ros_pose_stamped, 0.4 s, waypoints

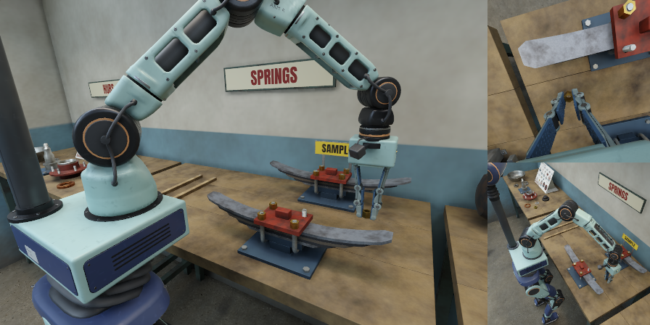R 409 -405 116, 0 0 -100, -2 100 0, 18. Base. Camera -233 -484 431, 79 54 -29, 55 -83 -6
pose: {position: {x: 0.4094, y: -0.4054, z: 0.1163}, orientation: {x: 0.009, y: -1.000, z: -0.001, w: 0.002}}
gripper: {position: 0.0181}
base: {forward: 0.0000, left: 0.0000, turn_left: 0.000}

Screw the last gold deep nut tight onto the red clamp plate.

pose: {position: {x: 0.3853, y: -0.3566, z: 0.1380}, orientation: {x: 0.383, y: -0.924, z: -0.004, w: 0.002}}
gripper: {position: 0.0003}
base: {forward: 0.0000, left: 0.0001, turn_left: 0.000}
